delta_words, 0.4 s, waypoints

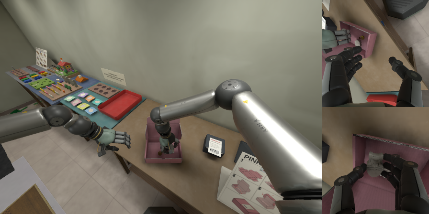R 63 646 339, 23 97 0, -94 23 -26, 38, tips 0 -29 145, 23 26 146, 0 26 147, -23 18 147. L -206 539 293, 49 87 9, -85 50 -18, 65, tips 0 42 145, 23 -40 146, 0 -40 146, -23 -41 146. Base. Head 0 41. Camera 736, 0 66 75, 100 0 0

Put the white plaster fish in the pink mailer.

R right 3 down 54 away 4 tipaway 0 close 15t500511497i500494498m500493498r500494498 L right 2 down 1 open 1t500500500i500500500m500500500 B500500500 E500500
